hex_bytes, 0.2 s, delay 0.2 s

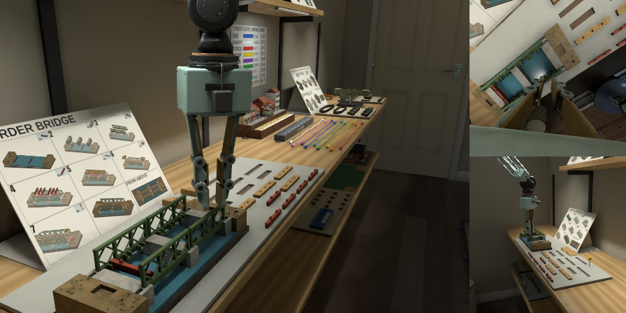R -44 285 693, -3 100 -2, 94 3 34, 21. Camera 430, 0 29 96, 100 0 0

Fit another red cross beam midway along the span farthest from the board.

9EBA1085F7F580CAE1E1B
